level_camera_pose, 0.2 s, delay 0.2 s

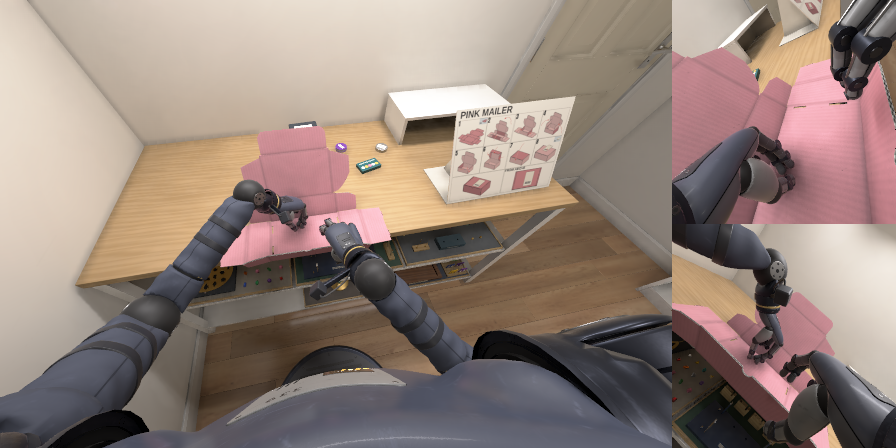R -12 526 308, -14 92 36, -38 -39 84, 64, tips 15 7 125, 24 86 125, 7 86 125, -10 40 66, -21 39 59. L -124 595 419, 2 99 -10, -65 -7 -76, 6, tips 15 -37 124, 24 -58 126, 6 -57 125, -10 -40 66, -22 -39 60. Base. Head -10 55. Camera 1413, 0 81 58, 100 0 0
R497632327486592536462461584064t500500500i500500500m500500500r500500500l500500500 L469649355502599490435493424006t500500500i500500500m500500500r500500500l500500500 B500500500 E500500

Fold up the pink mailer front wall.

R497637333493594534457467584064 L468653354501599488435491424018m503476507
